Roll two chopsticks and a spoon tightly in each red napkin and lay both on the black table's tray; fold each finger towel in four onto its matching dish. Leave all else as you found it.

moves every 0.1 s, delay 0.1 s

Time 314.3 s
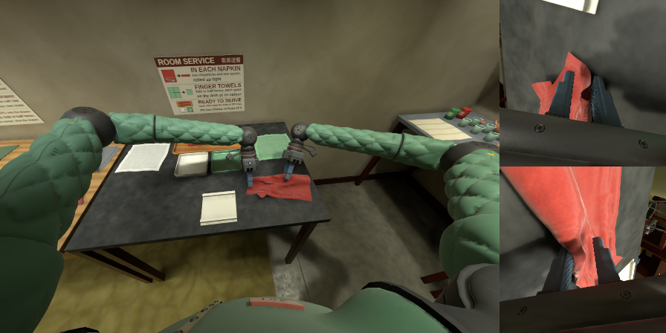C546 R547647374473577442509443419026e660580329 L505652366506586449490552585022e391564348 E493546

R509480506507498497500e503487501 L489484504505501500500
R511481501510497496500 L493481504506500500500
R512483497512497495500 L497481503507500501500
R512484494513497494500 L501480503508500501500e503484502
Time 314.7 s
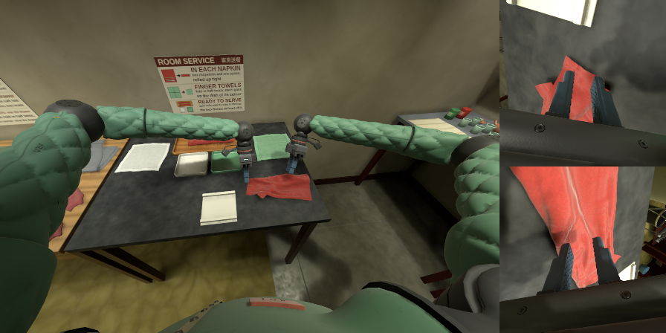C546 R551640376478584451509452413026e663574328 L502646368505589455490545589022e387559346 E493546

R512486492514496494500 L503482502508500501500e505482503
R512488491514496494500 L506483500509500501500e506484504
R510491489513497495500 L511486496510500501500
R508493489512499495500 L516488492511500501500
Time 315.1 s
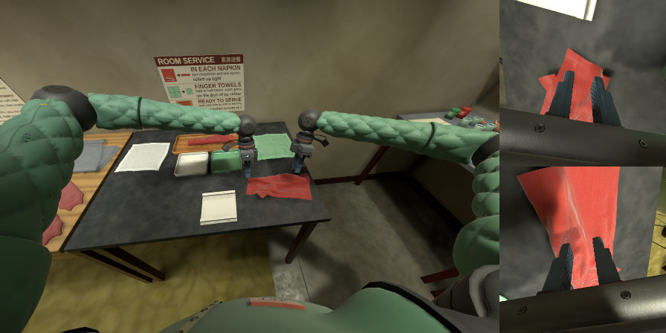C546 R556635373487594467510469406026e668569323 L503639369503594466490534594022e387550347 E493546

R507497488511499496500 L519494488511500501500
R507498488510499496500 L521495486511500501500
R506499487510499496500 L522495486510500501500
R506500487510499496500 L522496486510500501500e522489508
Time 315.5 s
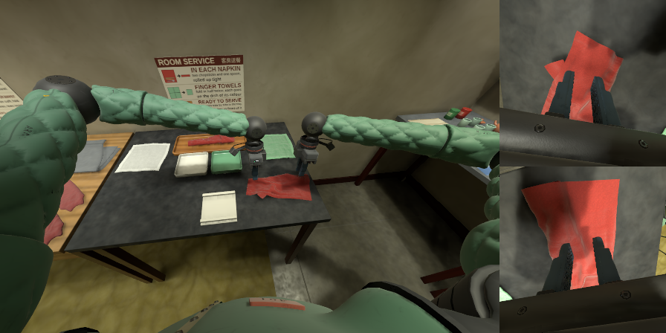C546 R560635369493598482510483402026e672566318 L512637365502598481489519598022e392545349 E493546

R506500487509499497500 L521497486510500501500
R505500488508500497500e505498493 L519496487510500501500
R504499489508500497500 L516496489508500501500
R502499492506499497500 L512497492506500500500
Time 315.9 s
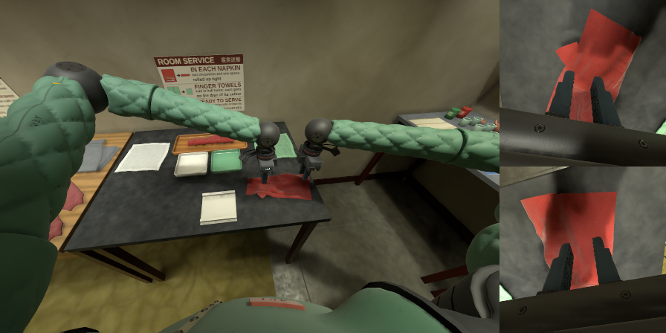C546 R562635364498600495510495401026e676565313 L520636360500600495489505599022e400539352 E493546

R501500494504499498500 L508499493504500500500
L504498496
R500498498
hold
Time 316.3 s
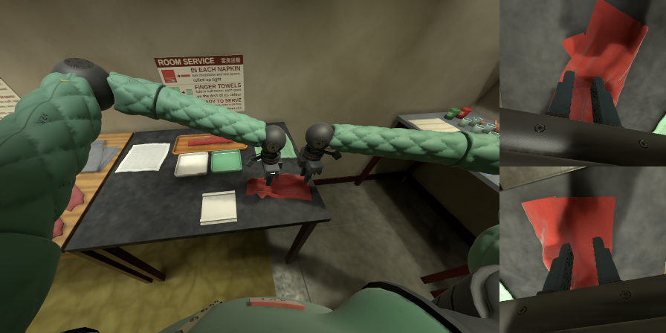C546 R563636362500600500511500401026e677565312 L523635358500600500489500599022e405537353 E493546

hold
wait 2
R500501498 L497501499
R500503496 L493503499
R501505494 L489505499
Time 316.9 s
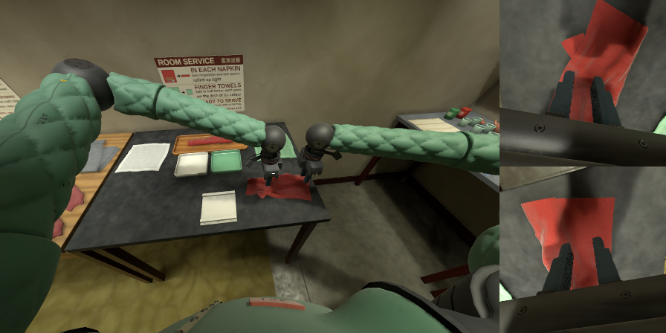C546 R563636362500600500511500401026e677565312 L523636358500600500489500599022e405538353 E493546

R501507492500500500497 L487507499
R502509491 L484510499
R503511490 L482511499
R503511490500501500497 L481511500
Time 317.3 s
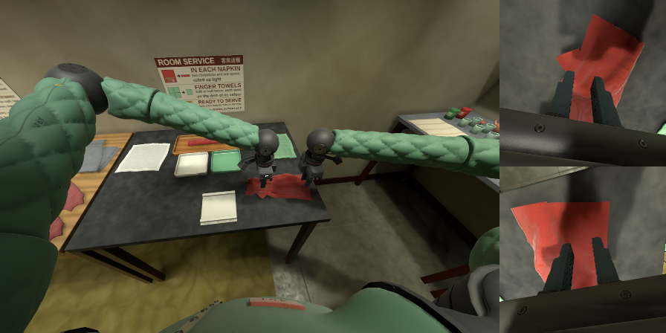C546 R564640359500600500511500401023e678566310 L517640358500600500489500599022e400540352 E493546

R502512490500501500497 L481512499
R502512490 L481513499
R503513490 L482514500e491508497
R502514492 L485515500
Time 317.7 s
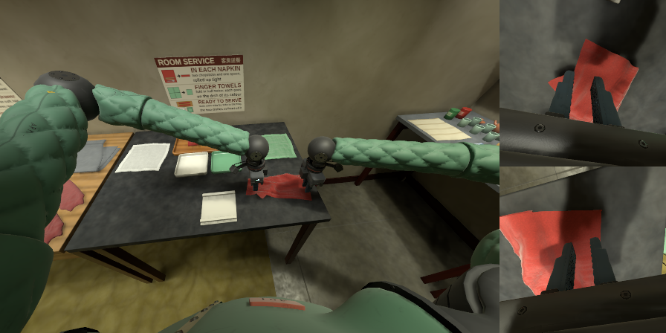C546 R565645355500600500511500401020e679568308 L510646358500600500489500599022e394543350 E493546

R502517493 L487516501
R502518493 L490518500
R501514496 L493514501
R500511497 L496511499
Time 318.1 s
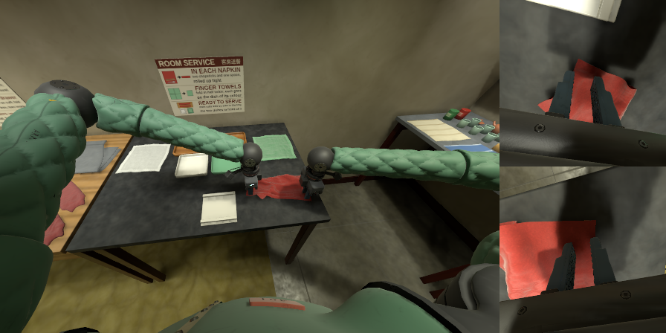C546 R567654353500600500511500401020e680570306 L505654359500600500489500599022e390548349 E493546

R499508498 L498508499
hold
R499500499
hold
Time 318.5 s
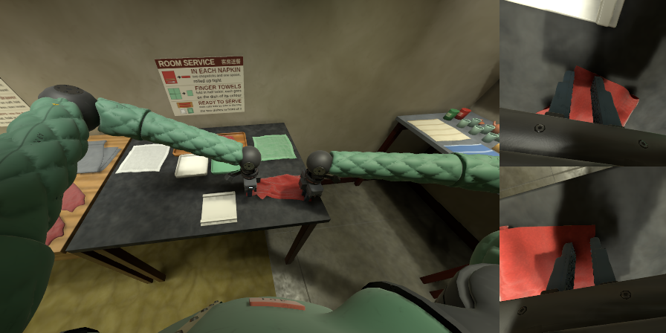C546 R567657353500600500511500401020e680572306 L505657359500600500489500599022e390550348 E493546

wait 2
R500499499 L499500499
R500500499 L499501499
R499501499 L500502498
R499501499 L500501498501500500497
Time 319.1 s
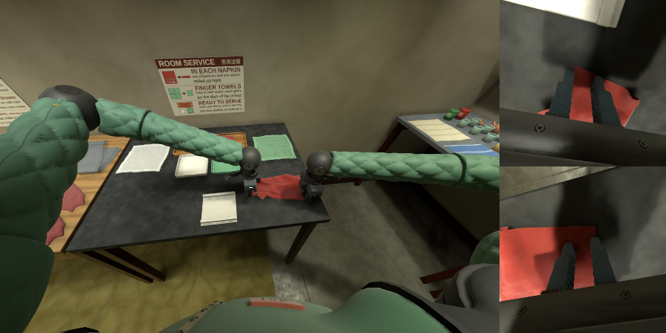C546 R567658353500600500511500401020e680572306 L504658359500600500489500599022e390550349 E493546

R499502499 L499501499
L499502499
R499501499
R499501499500500500494 L499501500500500500495
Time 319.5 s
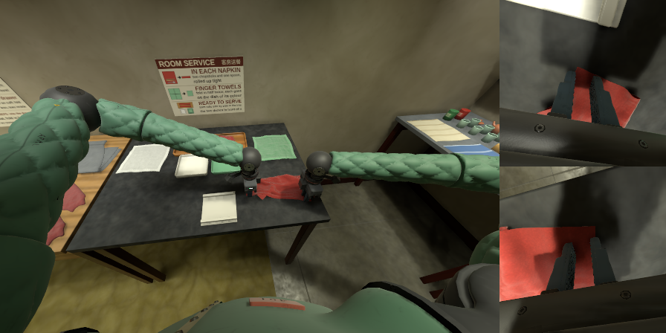C546 R567658353500600500511500401020e679572307 L505658359500600501489499599019e390551349 E493546

R499501500
R499501500500500500490 L499501501500500500496
R499501501 L499501501
R499500501500500500497 L499501502500500500497
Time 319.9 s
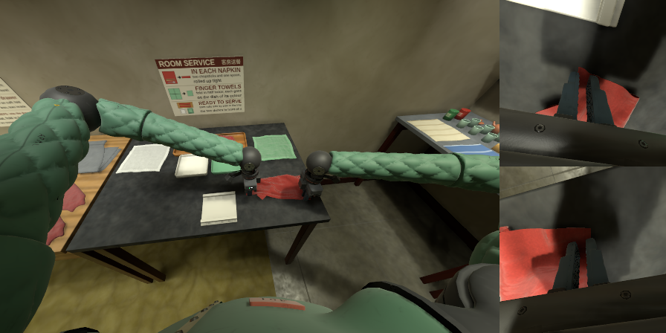C546 R567658353500600500511500401010e679572307 L505658360500600500489500599011e390551349 E493546

R499500501
R499501501500500500497 L499500501500500500497
R499500501 L498500501
R499500501 L498501502
